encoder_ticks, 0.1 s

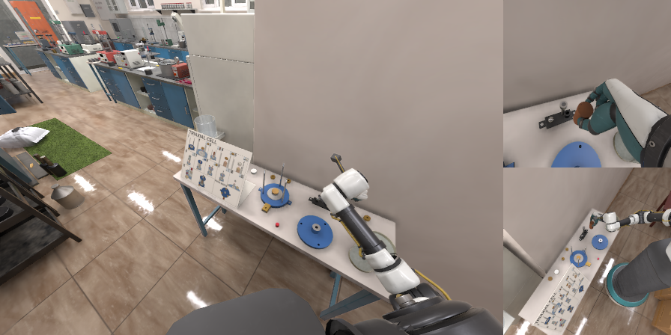R joints -1 40 113 1 -95 102, 414 -487 175, 34 1 -94, 4 -100 0, 18, tips 15 24 125, 15 70 126, 7 44 65, -10 42 57, -22 41 52. Torso joints 416. Base. Head -13 42. Camera 75 -25 724, 71 -17 -68, -23 -97 0
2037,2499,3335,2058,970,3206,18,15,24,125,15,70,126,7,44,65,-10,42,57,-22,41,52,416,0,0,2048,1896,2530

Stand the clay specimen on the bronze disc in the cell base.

2101,2437,3350,2048,975,3060,3,15,32,123,16,62,123,7,44,65,-11,43,57,-22,41,53,416,0,0,2048,1896,2530
